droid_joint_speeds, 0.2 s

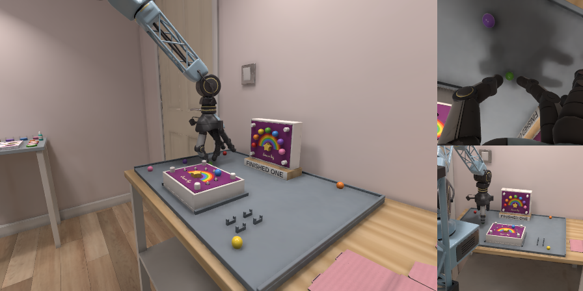R joints -30 63 -23 81 32 41 -33, 812 208 52, 2 1 -100, 89 46 2, 27, tips 0 -27 176, 30 125 157, 0 24 179, -30 122 160. Torso joints 613. Camera 521 -548 280, 39 90 -22, 92 -40 -1

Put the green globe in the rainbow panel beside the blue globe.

[0.02, 0.06, 0.03, -0.02, 0.01, -0.05, 0.00, 0.82, 0.000, 0.000, 0.000, 0.000, 0.000, 0.000, 0.000, 0.000, 0.000, 0.000, 0.000, 0.000, 0.000]
